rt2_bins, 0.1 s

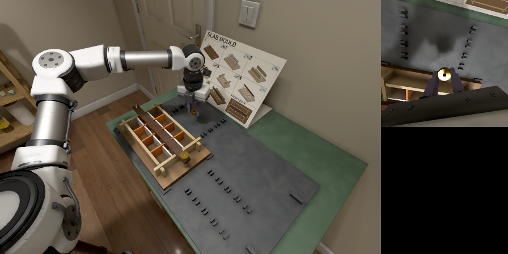R 745 169 105, 0 0 -100, 42 -91 0, 27. Base. Camera 412 -240 596, 40 53 -74, 77 -64 -4

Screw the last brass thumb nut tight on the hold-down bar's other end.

0 123 134 130 128 128 142 255 128 128 128
